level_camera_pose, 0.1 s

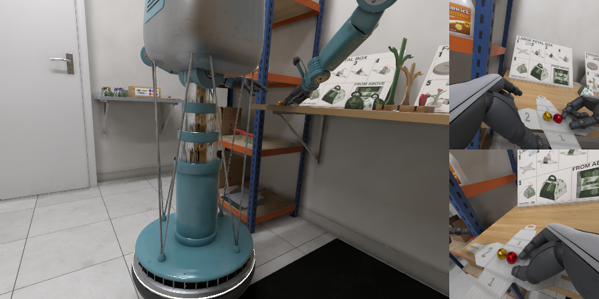R 273 -9 991, -57 59 58, 75 7 66, 7, tips 15 32 125, 16 64 126, 6 43 74. L 159 -50 1075, 73 53 -43, -60 20 -77, 72, tips 15 12 123, 15 -106 124, 6 -44 74. Base. Camera 785, 1 21 98, 100 -5 0
R568498498443559558575507566007t500500500i500500500m500500500 L540487519573553457440520423072t500500500i500500500m500500500 B500500500

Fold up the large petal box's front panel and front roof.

R567499497442559557574509566007i499498500m500500499
